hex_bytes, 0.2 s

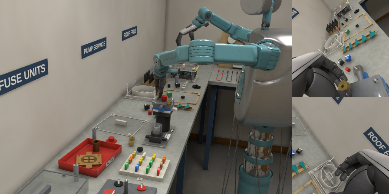R 249 354 2038, 0 100 0, -100 0 0, 36, tips 14 21 124, 24 72 125, 6 73 125. L 89 520 1606, 0 100 -1, 14 -1 -99, 16, tips 16 -31 124, 24 -63 125, 7 -61 125. Base. Camera 699, 1 32 95, 100 -4 0

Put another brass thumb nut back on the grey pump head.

8008008008008008009FF8008008008008008008008008007FD7FC80080080DC23FCF800800800800800800800800800800800800
